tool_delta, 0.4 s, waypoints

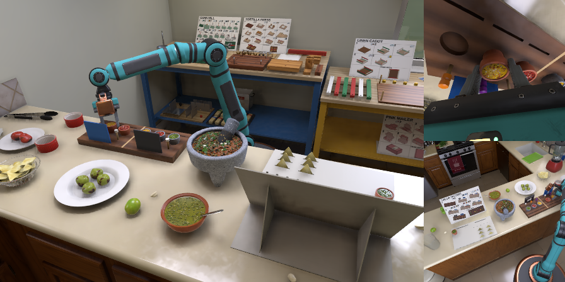R -502 678 1240, 10 95 -29, 95 0 32, 51. Base. Camera 738, -3 54 84, 100 5 0

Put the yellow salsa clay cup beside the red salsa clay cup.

R502500508500500500490 B500500500
